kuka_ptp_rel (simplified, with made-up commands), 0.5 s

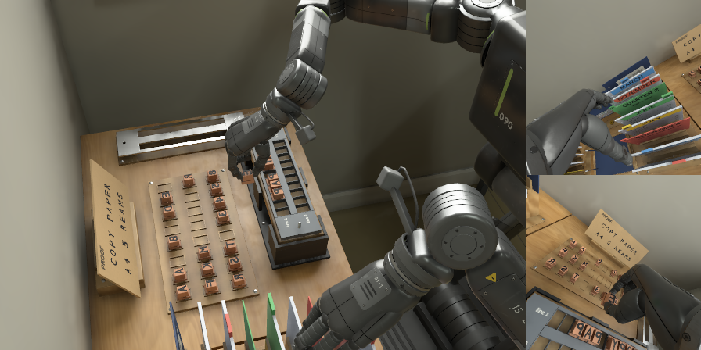R joints 81 53 -82 113 -133 78 -108, 512 -223 141, 1 0 -100, 99 -16 1, 6, tips 15 32 124, 15 61 125, 7 45 62, -10 42 56, -22 42 51. L joints 78 37 -40 97 52 -105 37, 551 229 324, -1 0 -100, -100 0 1, 96, tips 15 12 123, 21 -106 124, 4 -106 125, -13 -107 122, -28 -104 102. Torso joints 282. Base. Camera 777 508 1015, -25 -61 -75, -93 37 1

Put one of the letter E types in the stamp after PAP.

R: PTP_REL {A1 -3.49, A2 -4.15, A3 -2.68, A4 7.56, A5 -6.38, A6 6.27, A7 10.41}
R: GRIP(0.0)
L: PTP_REL {A1 0.01, A2 -0.03, A3 -0.02, A4 -0.06, A5 -0.02, A6 0.01, A7 -0.02}
